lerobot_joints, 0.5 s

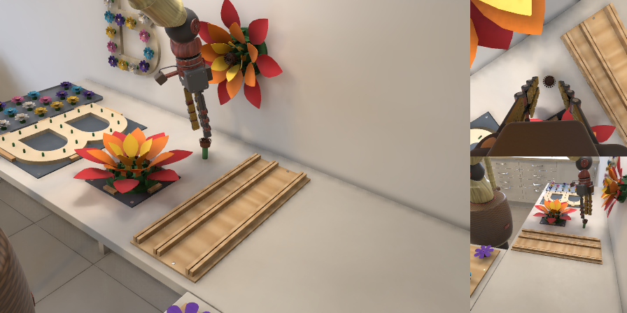R joints -11 26 28 74 -9 42 35, 735 109 93, 20 -7 -98, -31 -95 0, 46. Torso joints 214. Base. Camera 53 -737 647, 59 62 -51, 74 -66 6
{"j1.pos": -11.0, "j2.pos": 25.6, "j3.pos": 28.2, "j4.pos": 73.5, "j5.pos": -8.7, "j6.pos": 42.2, "j7.pos": 35.0, "grip.pos": 35, "t1.pos": 214.4, "forward.pos": 0.0, "left.pos": 0.0, "turn_left.pos": 0.0}

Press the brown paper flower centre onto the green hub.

{"j1.pos": -11.0, "j2.pos": 26.0, "j3.pos": 28.3, "j4.pos": 73.3, "j5.pos": -8.8, "j6.pos": 41.8, "j7.pos": 34.9, "grip.pos": 35, "t1.pos": 214.4, "forward.pos": 0.2, "left.pos": 0.1, "turn_left.pos": 0.0}
